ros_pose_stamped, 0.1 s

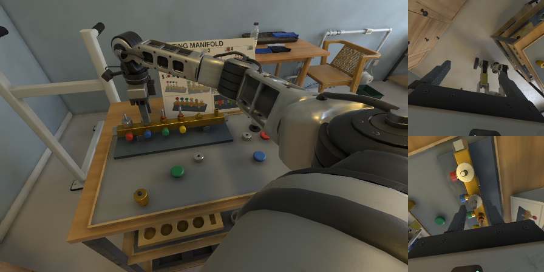R 558 -273 923, 0 0 -100, 79 -61 0, 44. L 364 275 1073, 0 0 -100, 0 -100 0, 110. Base. Head -47 43. Camera 97 -60 1269, 50 -53 -69, -73 -69 0
right_pose: {position: {x: 0.5576, y: -0.2729, z: 0.9233}, orientation: {x: 0.898, y: 0.440, z: 0.000, w: 0.001}}
right_gripper: {position: 0.0445}
left_pose: {position: {x: 0.3643, y: 0.2753, z: 1.0729}, orientation: {x: 1.000, y: 0.000, z: 0.000, w: 0.000}}
left_gripper: {position: 0.1100}
base: {forward: 0.0000, left: 0.0000, turn_left: 0.000}
head: {pan: -0.814, tilt: 0.756}

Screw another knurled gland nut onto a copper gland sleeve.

right_pose: {position: {x: 0.5417, y: -0.2851, z: 0.9513}, orientation: {x: 0.892, y: 0.452, z: 0.000, w: 0.001}}
left_pose: {position: {x: 0.3642, y: 0.2752, z: 1.0730}, orientation: {x: 1.000, y: 0.000, z: 0.000, w: 0.000}}
base: {forward: -0.0001, left: 0.0000, turn_left: 0.000}
